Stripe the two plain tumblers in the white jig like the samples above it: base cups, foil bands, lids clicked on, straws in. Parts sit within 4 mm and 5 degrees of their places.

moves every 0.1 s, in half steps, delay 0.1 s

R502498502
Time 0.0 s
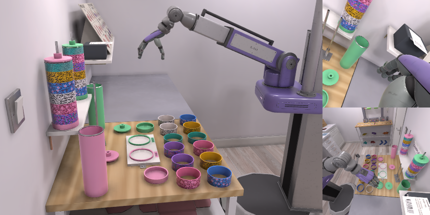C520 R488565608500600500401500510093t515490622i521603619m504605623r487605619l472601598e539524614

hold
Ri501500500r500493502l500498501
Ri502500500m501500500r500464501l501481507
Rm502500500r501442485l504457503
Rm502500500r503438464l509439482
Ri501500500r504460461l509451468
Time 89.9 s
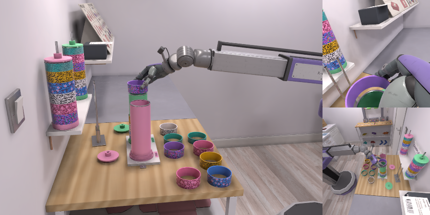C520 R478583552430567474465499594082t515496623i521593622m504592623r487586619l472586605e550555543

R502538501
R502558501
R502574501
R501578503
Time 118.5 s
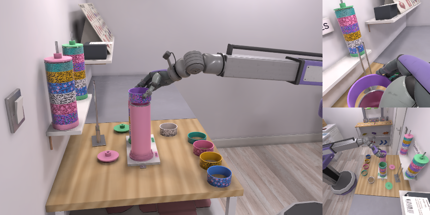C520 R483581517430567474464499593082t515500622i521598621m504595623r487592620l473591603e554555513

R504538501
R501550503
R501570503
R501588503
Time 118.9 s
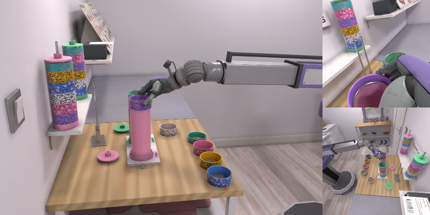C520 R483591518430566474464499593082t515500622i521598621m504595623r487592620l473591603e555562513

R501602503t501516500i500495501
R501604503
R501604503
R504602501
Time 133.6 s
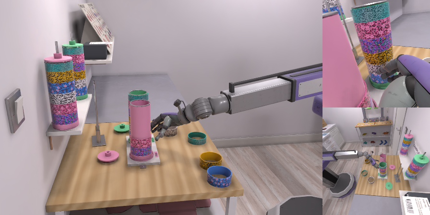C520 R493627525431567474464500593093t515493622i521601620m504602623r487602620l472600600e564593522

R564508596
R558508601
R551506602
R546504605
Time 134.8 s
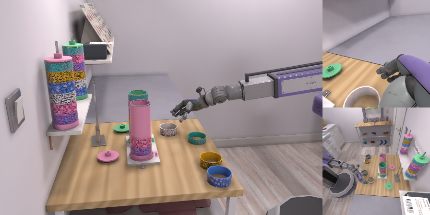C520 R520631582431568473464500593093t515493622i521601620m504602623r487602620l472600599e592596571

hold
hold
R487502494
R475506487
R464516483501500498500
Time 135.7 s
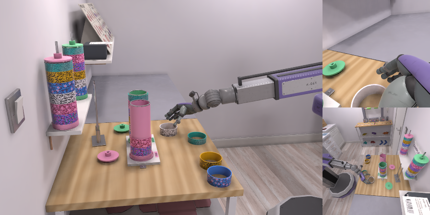C520 R513636580432568474464500593093t515493622i521601620m504602623r487602620l472600599e584601569

R500534500
R502518501
hold
hold
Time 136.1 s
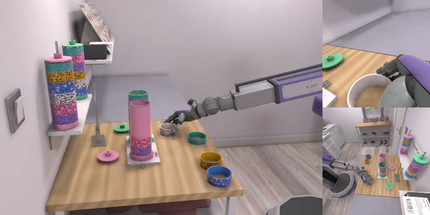C520 R512645579432568474464500593093t515493622i521601620m504602623r487602620l472600599e583607568

Rt500501500i500498501m500499500r500499500l500499501
Rt500504500i500496502m500496500r500496500l500497502
hold
Rt500504500i500495502m500496500r500496500l500496502
Rt500504500i500496501m500496500r500496500
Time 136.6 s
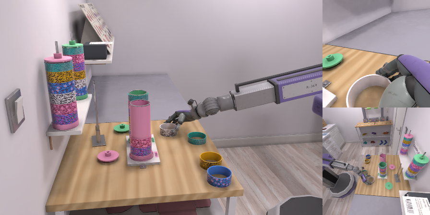C520 R512645579432568474464500593087t515496622i521598621m504599623r487598620l472597601e582607568

Rt500499500i500501500m500496500
Rt500504501i500498501m500501500r500496500l500497501
Rt500510501i500495501m500501500
Rt501517501i499492502m500499500
Ri499492502m500497500
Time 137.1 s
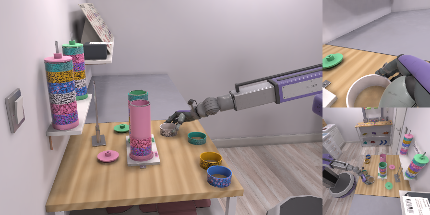C520 R512645579432568474464500593084t515498623i521597621m504597623r487593620l472592603e583607568

Ri499490502
Ri499489502m500497500r500499500
hold
Rt500514500
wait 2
R501480503
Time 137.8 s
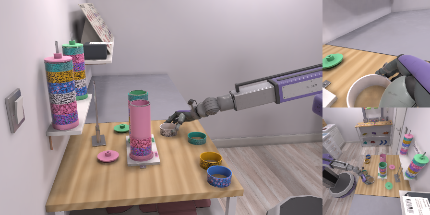C520 R512645579432568474464500593082t515499622i521596621m504595623r487592620l472592603e583607568

R502458501
R501432496
R500416487
R497406472
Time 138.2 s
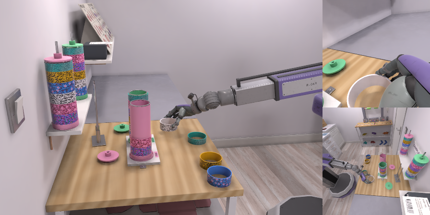C520 R512638579432568474464500593082t515499622i521596621m504595623r487592620l472592603e583601568

R496404456
R494406445
R492408442
R491406440
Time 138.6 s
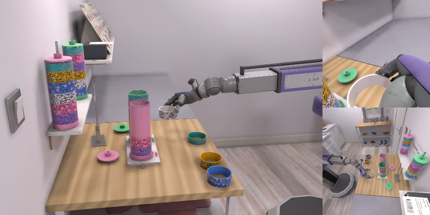C520 R510617570432569474465500594082t515499622i521596621m504595623r487592620l472592603e582585562

R493406440
R493408440
R490410437
R483414433
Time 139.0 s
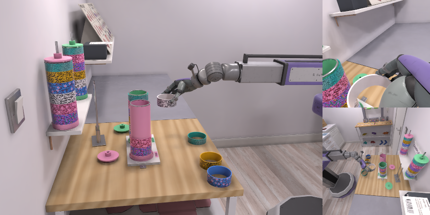C520 R509598557432569474465500594082t515499622i521596621m504595623r487592620l472592603e580570551

R478420429t502514500
R467430425
R457440422
R448458418
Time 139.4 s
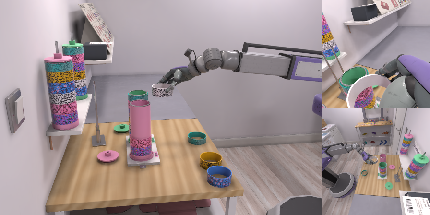C520 R503583542432569474465500594082t515499622i521596621m504595623r487592620l472592603e575556538

R440470416
R435488420
R436500427499498502500
R449506446
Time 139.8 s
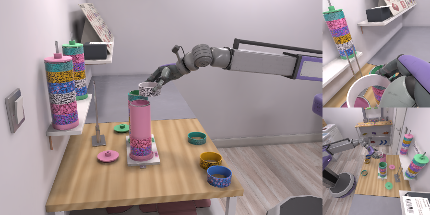C520 R492578527432569474465500594082t515499622i521597621m504595623r487592620l472592603e562550523

R462506462
R482502483
R495498496
R501496503499500502500
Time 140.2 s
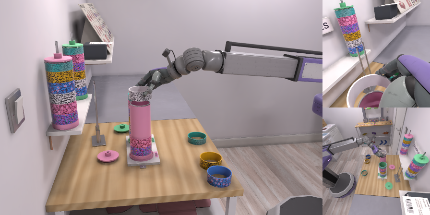C520 R483580518432568474464500593082t515499622i521597621m504595623r487592620l472592603e553551515

hold
Rt500514501i500490502
R501504504
R501514504
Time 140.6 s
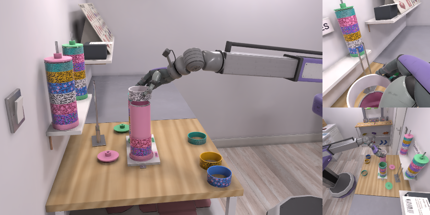C520 R483580518431568474464500593082t515499622i521597621m504595623r487592620l472592603e553552515

R499522504502500501500
R499526504
R501528504
R501530503
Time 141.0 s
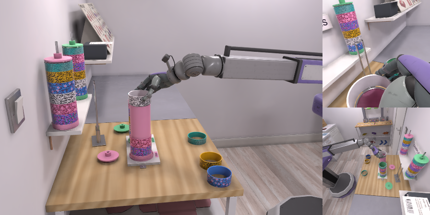C520 R482584518431568474464499593082t515499622i521596621m504595623r487592620l472592603e553556515

R501542503
R501562503
R503580503
R503590503
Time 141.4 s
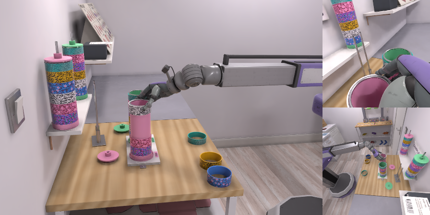C520 R482596518431568474464499593082t515499622i521596621m504595623r487592620l472592603e553564515

R501590503
R501584503
R502568501
R502548501
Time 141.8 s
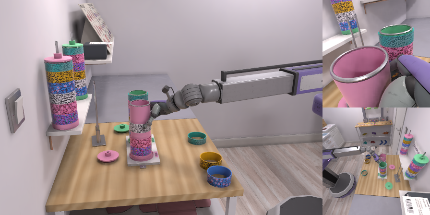C520 R482614518431568474464499593082t515498622i521596621m504595623r487592620l472592603e553580515

R502528501t500508501i500496501m500499500
Rt500499500i500499500m500499500
Ri500501500m500501500r500501500
Rl500501500
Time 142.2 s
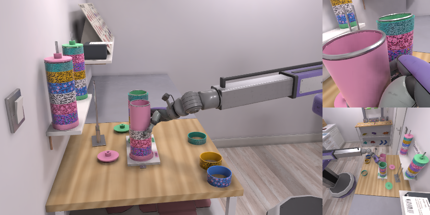C520 R483619518431568474464499593084t515497622i522597621m504595623r487592620l472592603e553586515

R501498503t499500500i500501500m500502500r500502500
R501498503t500499500i500501500m500502500r500502500l500502499
Rt500496500i500503499m500504500r500505500l500503498
Ri500504499m500504500r500504500l500502499
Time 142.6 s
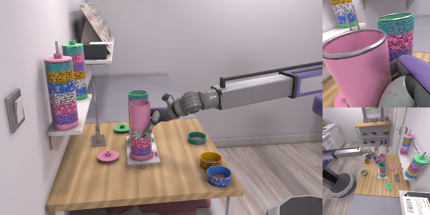C520 R482619518431568474464499593086t515496622i522598621m504596623r487594620l472593603e553586515

Rt500498500i500502499
Ri500501500m500503500r500505500l500502499
Rl500503499
hold
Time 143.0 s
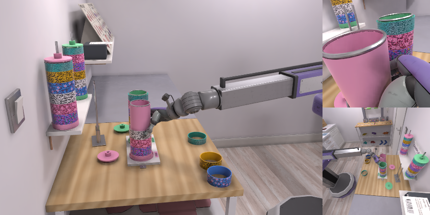C520 R483619518431568474464499593093t515493622i522601620m504601623r487600620l472596601e553586515

Rl500502499
hold
Rl500501499
R505498504
R523494508
R545492511
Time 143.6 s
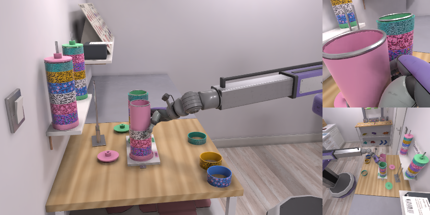C520 R483619518431568474464499593093t515493622i522601620m504602623r487602620l471599600e553586515

R573494502500504500500
R594502486500508500500
R604510462500510500500
R605514447500510500500
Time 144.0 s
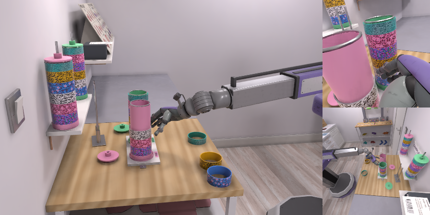C520 R496619518430568476466499594093t515493622i522601620m504602623r487602620l471599600e566586514

R605516441498512499500
R606516439498512499500
R603518440500512500500
R604518439500512500500
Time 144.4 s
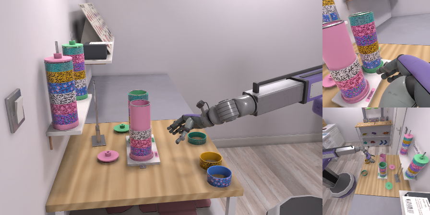C520 R517622507429567481474499597093t515493622i522601620m504602623r487602620l471599600e584589503

R603516440498512499500
R606516439499512497500
R606518439499514497500
R604518439500514500500
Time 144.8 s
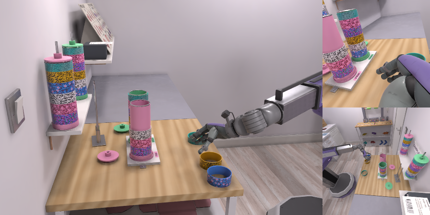C520 R538626495427567487482500598093t515493622i522601620m504602623r487602620l471599600e602592490

R601518440500512500500
R597516445499510497500
R581512454499510497500
R558508467
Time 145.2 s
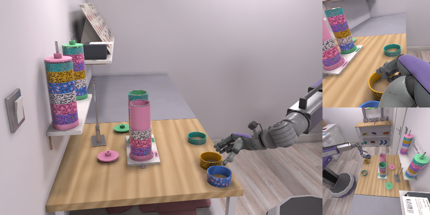C520 R558630483427567493491500600093t515493622i522601620m504602623r487602620l471599600e618595477

R530506481500504500500
R511502493
hold
hold
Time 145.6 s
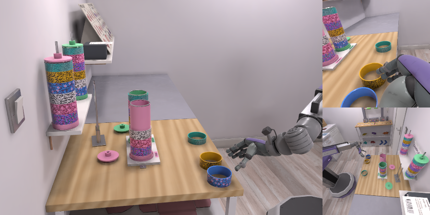C520 R566632478426567496494500600093t515493622i522601620m504602623r487602620l471599600e624596472

R487502502498498499500
R472506501499496497500
R458516500501494498500
R456526498501494498500
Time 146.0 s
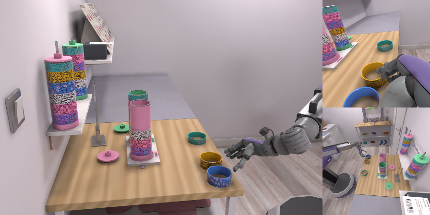C520 R563632478427568494493500600093t515493622i522601620m504602623r487602620l471599600e621597472

R466540499
R481548500
R494546500
R499536502
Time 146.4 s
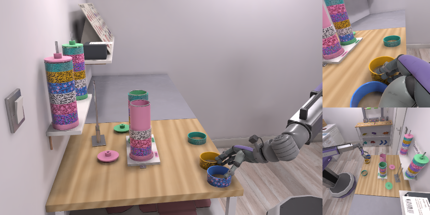C520 R557639478428569493490500600093t515493622i522601620m504602623r487602620l471599600e615603472

R501518503
hold
hold
Rt500503500i499497501m500497500r500498500l501498501
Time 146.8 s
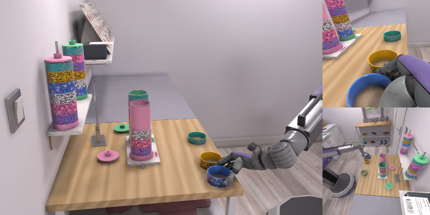C520 R556645478428569493490500600093t515493622i522601620m504602623r487602620l471599600e614608472

Rt500504500i499496501m500496500r500496500l501497502
Rt500504500i500496501m500496500
Rt500504500i500496501m500496500r500497499l500496502
Rt500504500i500499501m500496500r500497499
Ri500502500m501500500r500497500
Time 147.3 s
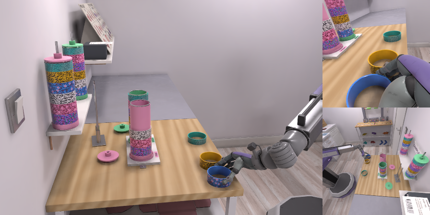C520 R556645478428569493490500600086t515497622i521597621m504597623r487598620l472596601e614608472

Rt500509501i500498500m501500500
Rt500514501i500494501m500498500
Ri500492502m500496500
Rt500513500i499492502m500495500r500499500
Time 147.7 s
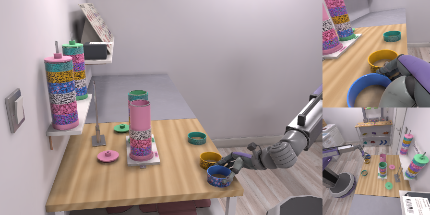C520 R556645478428569493490500600083t515500622i521598620m504597623r487595620l472594602e614608472

Rt501516500i499487503m500490500r500496500l500497501
Rr500494500l500495502
Rt501517500m500491500
R501496503t501519500i500490502m500494500l500498501
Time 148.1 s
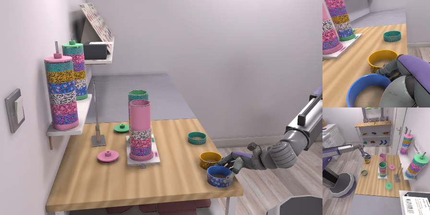C520 R556645478428569493490500600081t515499622i521597621m504594623r487592620l472591603e615607472

R501478503
R499454502
R494428506
R483412513
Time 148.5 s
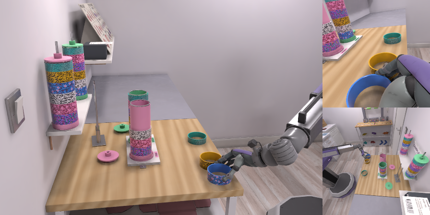C520 R556643478428569493490500600081t515499622i522596621m504594623r487590620l472589604e615604472

R462408525
R441412537
R429416541
R425418544
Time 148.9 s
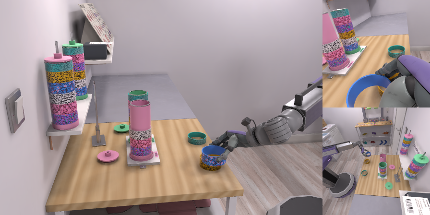C520 R549624482428569493490500600081t515499622i522596621m504594623r487590620l472589604e608589475

R427418545
R427418545
R427418545
R428418543
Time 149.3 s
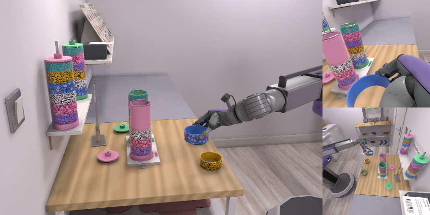C520 R533607490428569493490500600081t515499622i522596621m504594623r487590620l472589604e595575482

R428416543
R428418543499498502500
R424422548i498491502m501494500
R420428548499496502500
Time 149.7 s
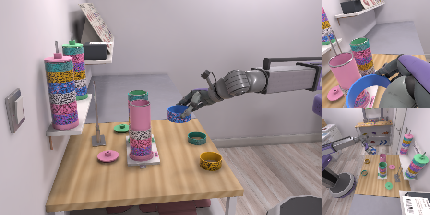C520 R518591499428569492490500599081t515499622i522596621m504594623r487590620l472589604e581561489

R413440550501490503500
R410456553501482503500
R404478558499476502500
R407496555499472504500
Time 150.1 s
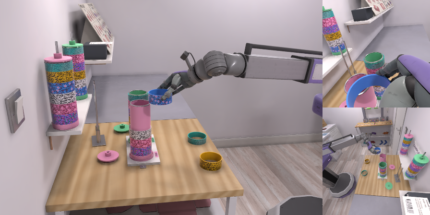C520 R500579508429569488483500599081t515499622i520596621m504594623r487590620l472589604e565550499

R423508545501474504500
R448510533501478503500
R474506519
hold
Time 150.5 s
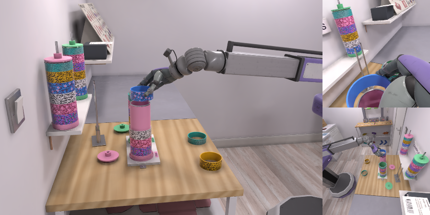C520 R484579517431568476466499594081t515499622i520596621m504594623r487590620l472589604e554551513

hold
hold
hold
R503508503
R502520505
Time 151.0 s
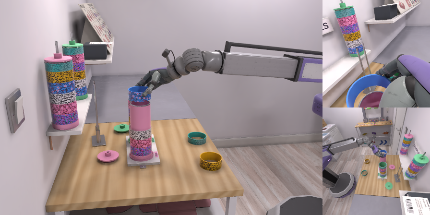C520 R483580518431568474465499593081t515499622i520596621m504594623r487590620l472589604e553552514

R502526505
R501526503
R501530503
R501538503
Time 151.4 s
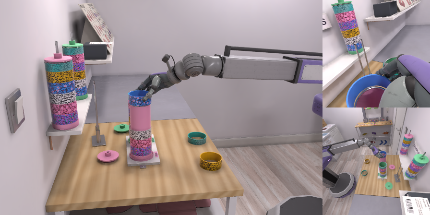C520 R483585518431568474465499594081t515499622i520596621m504594623r487590620l472589604e553556515

R501556503
R501574503
R501578503
R503574503
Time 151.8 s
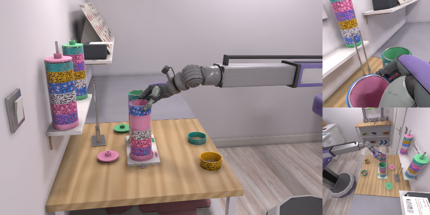C520 R483596518431568474465499594081t515499622i520596621m504594623r487590620l472589604e553566515

R504558501
R502538501t500515500i500494501m500496500
R502520501t500505500i500498500m500499500
R501504503t500499500i500501500m500501500r500501500
